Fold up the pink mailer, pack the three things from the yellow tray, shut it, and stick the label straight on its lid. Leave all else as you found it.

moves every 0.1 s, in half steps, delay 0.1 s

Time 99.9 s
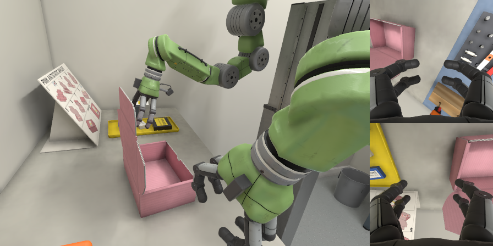C523 R461567413472595487540500408097t519443647i518556647m482556647r482443647e542532459 L516564307475590535553543427043t519530630i518471630m482471631r482529631e577516347

B497500488
B494499470
L503498505 B490498452
B488498443
B488498444
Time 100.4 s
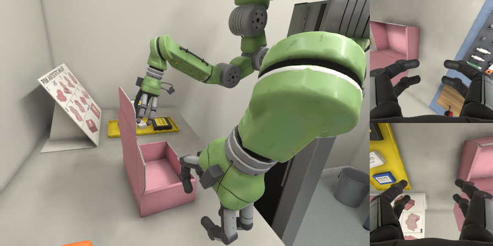C523 R462568428471595491531500405097t519444647i518556647m482556647r482443647e549532467 L506565317479590537546543422043t519530630i518471630m482471631r482529631e570516352

B490498453
B494499470
hold
hold
R500500496
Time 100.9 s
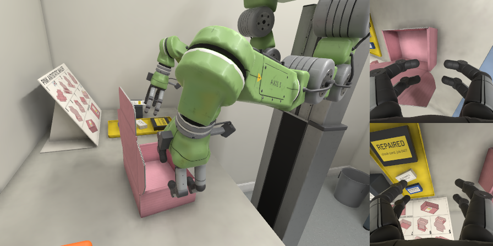C523 R466567447470595493519499402097t519443647i518556647m482556647r482443647e554532473 L496564332484591539536542417043t519530630i518471630m482471631r482529631e565516356

hold
hold
hold
hold
hold
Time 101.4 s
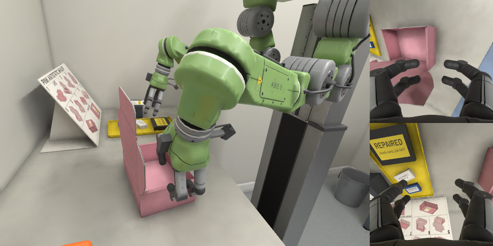C523 R466567446470595494520500402097t519443647i518556647m482556647r482443647e554532473 L496564331483590539536543417043t519530630i518471630m482471631r482529631e565516357

hold
R500500502500510500500
R501500506498520498500
R503502508498528496500
R501502510498534496500
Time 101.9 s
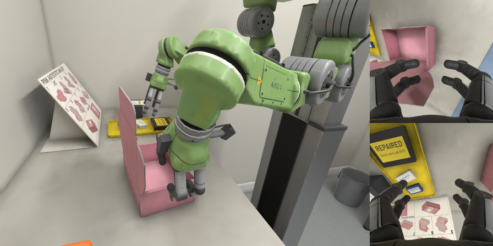C523 R465568447470595496510499401097t519443647i518556647m482556647r482443647e554531473 L496565331484590539536543417043t519530630i518471630m482471631r482529631e565516356

R501502510496538496500e486506495 Le498498500
R499504508496538496500
R499502508498536496500
R499502510498536496500
R501502510498538498500
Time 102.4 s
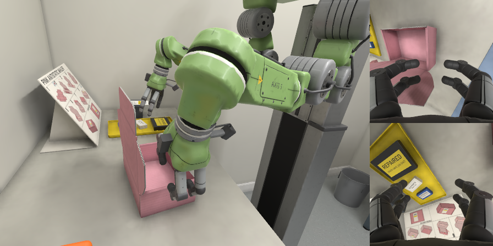C523 R465569449474597503477497403097t519443647i518556647m482556647r482443647e551530472 L496564331484590539536543417043t519530630i518471630m482471631r482529631e565516357

R501502510496538498500
R501502510496538496500
R501502510498538496500
R499504510498536496500
R499502510496536496500
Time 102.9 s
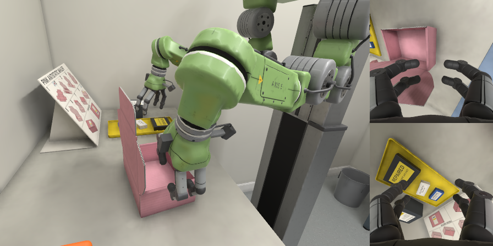C523 R465570451479597510445497416097t519443647i518556647m482556647r482443647e548527471 L496564331483590539536543417043t519530630i518471630m482471631r482529631e565516357

R499502510496538496500
R501502510498538496500
R503504512498536496500
R502504516496536496500
R511510531496536496500
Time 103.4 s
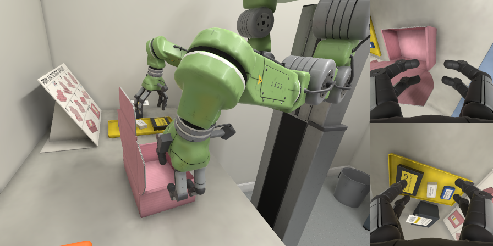C523 R465571454487598513421498439097t519443647i518556647m482556647r482443647e544524470 L496564331483590539536543417043t519530630i518471630m482471631r482529631e565516357

R519516548498534498500
R532522567498530498500
R538526580498528498500
R538526578498524496500
R532522563500518498500
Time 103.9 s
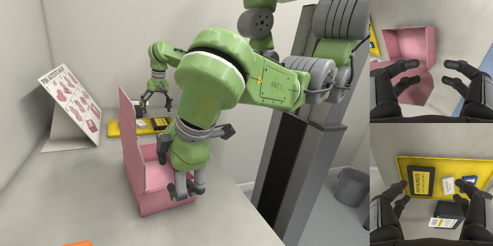C523 R471576469494599513407499465097t519443647i518556647m482556647r482443647e551525476 L496564331483590539536543417043t519530630i518471630m482471631r482529631e565516357

R519512536500510498500
R507504513
hold
hold
R500530502t500499500i500501500
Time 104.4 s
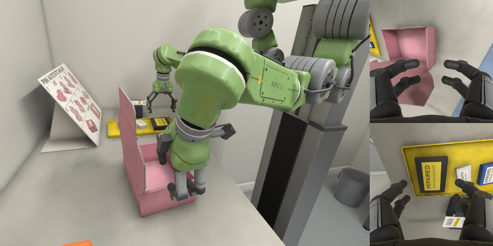C523 R474579476496599513404500470097t519443647i518556647m482556647r482443647e553526477 L496565331484590539536543417043t519530630i518471630m482471631r482529631e565516356

R500558504
R502570504
R500562502
R502554502
R502542502
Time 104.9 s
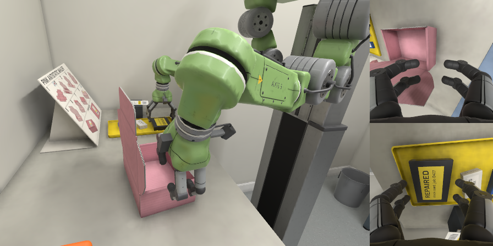C523 R474593476497599513404501470098t519443647i518557647m482556647r482443647e553532477 L496564331483590539536543417043t519530630i518471630m482471631r482529631e565516356

R502524502
hold
hold
hold
Rt500503500i500497500m500498500r500502500
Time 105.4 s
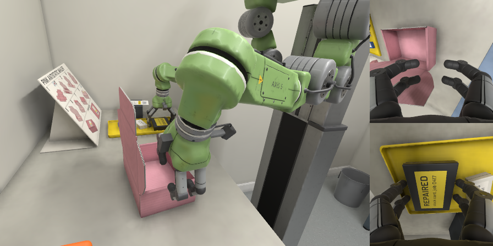C523 R474597476496599513405500470098t519443647i518557646m482556647r482444647e553533477 L496564331483590539536543417043t519530630i518471630m482471631r482529631e565516356

Rt500505500i500495500m500496500r500504500
Ri500495500
Rt500504500i500494501m500496500r500504500
Ri500494501m500496500r500504500
Rt500503500m500496500r500504500
Rm500496500r500504500
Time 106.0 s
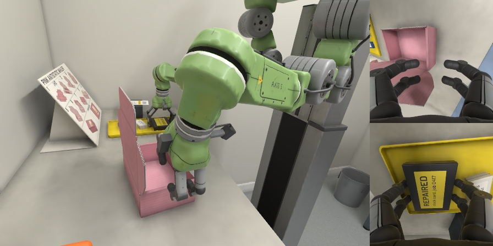C523 R474597476495599513404499470089t519448647i518553647m482551647r482449647e553533477 L496564331483590539536543417043t519530630i518471630m482471631r482529631e565516356

Rt500503500i500495500m500501500r500499500
Rt500503500r500499500
Rt500499500i500495500
Ri500494500
Rt500503500m500495500r500505500
Rt500510500i500486500m500486500r500514500
Rt500516499i500478499m500478499r500522499
Ri500476499m500478499r500522499
hold
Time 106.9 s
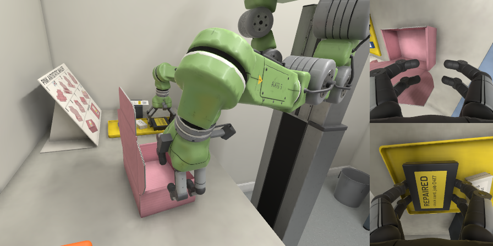C523 R474597476495599513404499470083t519451646i518550646m482550647r482451647e553533477 L496564331483590539536543417043t519530630i518471630m482471631r482529631e565516356

R504500500i500477499m500478499
R504488500
R504472500
R502444500
R502424500
R502412500
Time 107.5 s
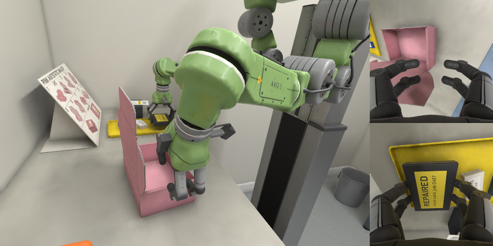C523 R474587476496599513405500470083t519451646i518549646m482549647r482451647e554529477 L496564331484590539536543417043t519530630i518471630m482471631r482529631e565516357

R502416502
R502446502
R502480502
hold
hold
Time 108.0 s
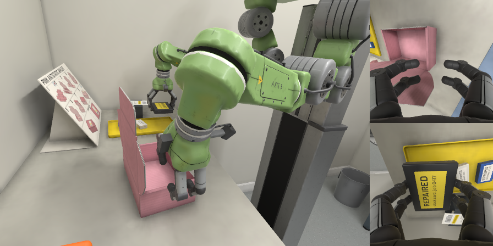C523 R474576476496599513404500470083t519451646i518549646m482549647r482451647e553525477 L496565331484590539536543417043t519530630i518471630m482471631r482529631e565516356

R490494479500490500500
R478488454500478500500
R466482432500468500500
R461482424500464500500
R460482420500462502500
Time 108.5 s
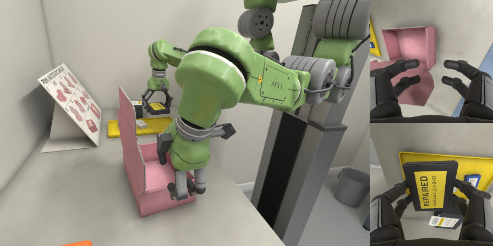C523 R468573464494599513412501452083t519451646i518549646m482549647r482451647e546524473 L496564331483591539536543417043t519530630i518471630m482471631r482529631e565516357

R464482422498460502500
R473484431498460500500
R481488444498462500500
R492492455498462502500
R498494462498460502500
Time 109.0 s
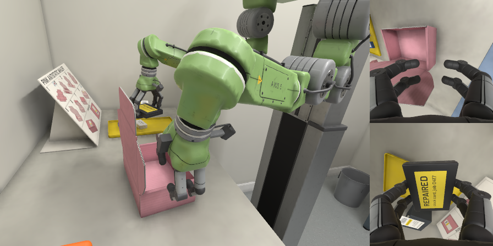C523 R460570446490599509435500424083t519451646i518549646m482549647r482451647e538522467 L496565331483590539536543417043t519530630i518471630m482471631r482529631e565516357

R500496464500460502500
R499498466500462500500
R499498466500462500500
R499496466498462500500
R500496464498462502500
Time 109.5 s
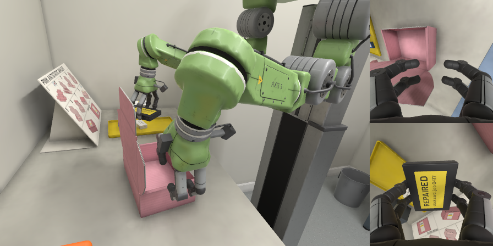C523 R460570436487599505465500406083t519451646i518549646m482549647r482451647e537524464 L496565331484590539536543417043t519530630i518471630m482471631r482529631e565516357

R502498464498462500500
R501496466500462500500
R501496466500460500500
R499496466500460502500
R499498466500462500500
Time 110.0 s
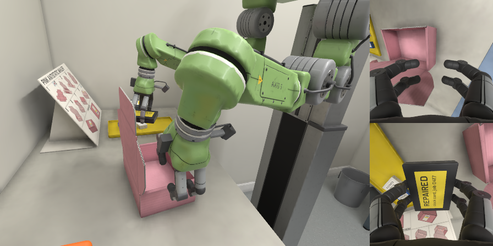C523 R459570427486599500500500400083t519451646i518549646m482549647r482451647e536524461 L496565331483590539536543417043t519530630i518471630m482471631r482529631e565516357

R502498462498464500500
R506498456498464500500
R516498441500470502500
R529502427500478500500
R541504412500484500500
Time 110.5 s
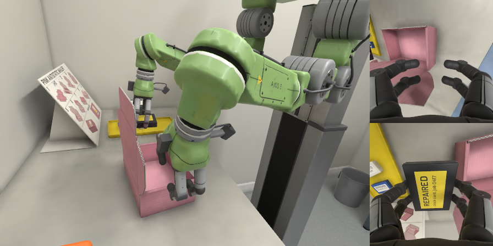C523 R462570412487599496529500404083t519451646i518549646m482549647r482451647e534524455 L496565331484590539536543417043t519530630i518471630m482471631r482529631e565516357

R548506404498486500500
R550504400498488502500
R550506402498488500500
R550510402500488500500
R545518406500490500500
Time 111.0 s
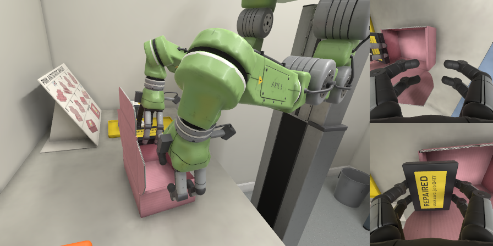C523 R474572386487599495540501408083t519451646i518549646m482549647r482451647e536522444 L496565331483590539536543417043t519530630i518471630m482471631r482529631e565516357

R538536417498492500500
R531552433
R520570458
R510576481
R504572498
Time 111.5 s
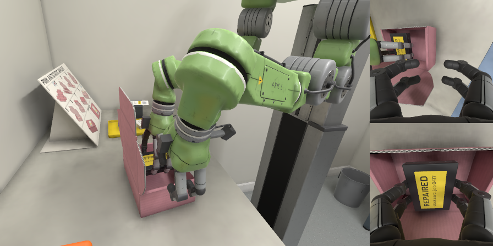C523 R481587370488599495543500410083t519451646i518549646m482549647r482451647e536525435 L496565331483590539536543417043t519530630i518471630m482471631r482529631e565516357

R502560504
R502542504
R502526502
R502510502
hold
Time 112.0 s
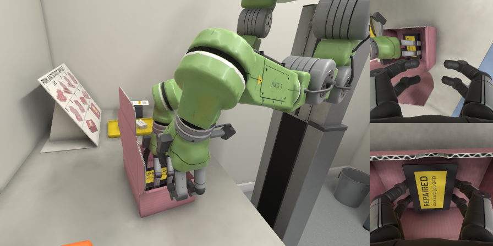C523 R481597370488599494543500410083t519450646i518549646m482549647r482451647e536528435 L496565331483590539536543417043t519530630i518471630m482471631r482529631e565516357

Re498528498
R500502504
hold
hold
Rt500511500i500484499m500484499r500516499
Rt500504500i500494500m500495500r500505500
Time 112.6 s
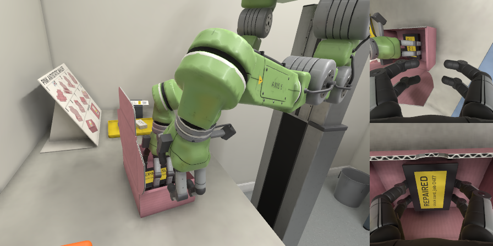C523 R481597370488599493543499410084t519450646i518550646m482550647r482450647e536529435 L496565331483590539536543417043t519530630i518471630m482471631r482529631e565516357

Rt500499500i500501500m500501500r500499500
Rt500499500i500501500m500501500r500499500
Rt500498500i500502500m500502500r500498500
Rt500498500i500502500m500502500r500498500
Rt500494500i500507500m500506500r500494500
Rt500491500i500510501m500507500r500493500
Ri500511501
Rt500497500i500509500
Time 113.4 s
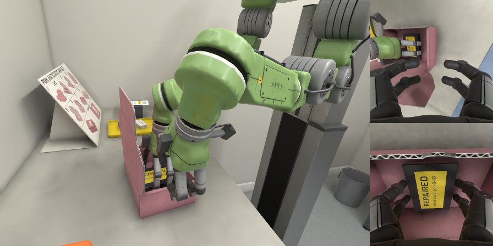C523 R481597370488599493543499410102t519440647i518558647m482558647r482442647e536529435 L496565331483590539536543417043t519530630i518471630m482471631r482529631e565516357

Rt500501500i500506500
hold
R504498502i500502500
R504482502t499501500i500500499
R502460502i500498500
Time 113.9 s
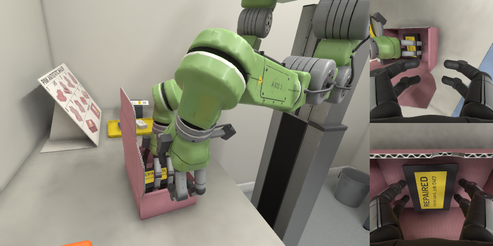C523 R481596370488599494543500410106t519441646i518563647m482559647r482441647e537529435 L496565331483590539536543417043t519530630i518471630m482471631r482529631e565516357

R504436504i500496500
R509424507
R513420507i500497500
R509424511
R493444527
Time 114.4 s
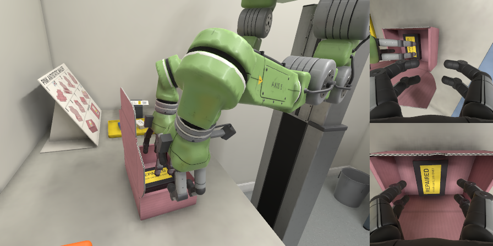C523 R483578371487599493543499410102t518442646i518559646m482559647r482441647e538523436 L496564331483590539536543417043t519530630i518471630m482471631r482529631e565516357

R473464550
R457476570
R447478585502498500500
R446482595
R450486600
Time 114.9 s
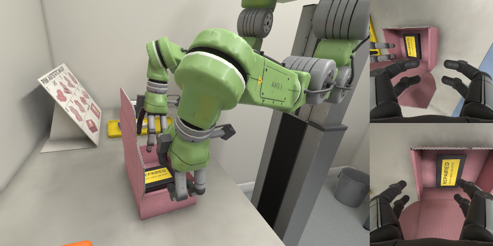C523 R472571389487599494544500410102t518442646i518559646m482559647r482441647e535523445 L496565331484590539536543417043t519530630i518471630m482471631r482529631e565516357

R452492600500500500500
R452494600
R450496602
R450496602
R450496600502498500500
